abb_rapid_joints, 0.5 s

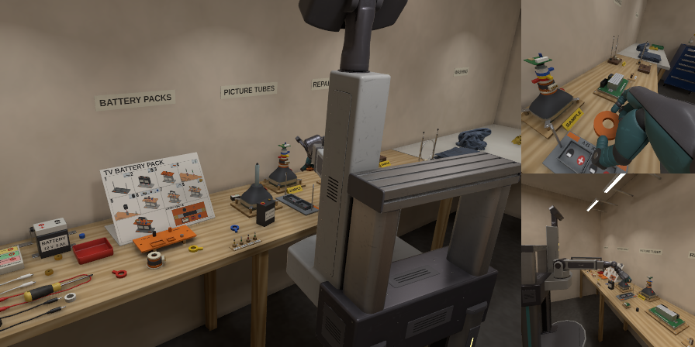R joints 16 92 48 -22 -50 74, 698 -218 983, 47 14 -87, 30 -95 1, 24, tips 17 17 107, 16 79 106, 7 34 79, -8 30 71, -17 31 63. Torso joints 630. Base. Camera -748 727 1603, 84 -41 -35, -43 -90 2
MoveAbsJ [15.9,91.9,48.0,-22.1,-50.1,74.3], vmax, fine, tool0;
g_MoveTo 24.3;
Set_thumb [16.8,17.3,106.6];
Set_index [15.9,79.4,106.0];
Set_middle [6.8,33.8,78.6];
Set_ring [-8.0,29.6,70.7];
Set_little [-17.4,31.0,63.3];
Set_torso [630.5];
Set_base [0.0,0.0,0.0];

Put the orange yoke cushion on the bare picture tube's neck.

MoveAbsJ [2.6,95.6,54.0,-29.9,-59.2,86.7], vmax, fine, tool0;
g_MoveTo 9.7;
Set_thumb [16.9,19.8,106.0];
Set_index [15.9,76.2,105.3];
Set_middle [6.9,33.8,79.1];
Set_ring [-8.2,29.3,70.2];
Set_little [-17.2,31.0,64.8];
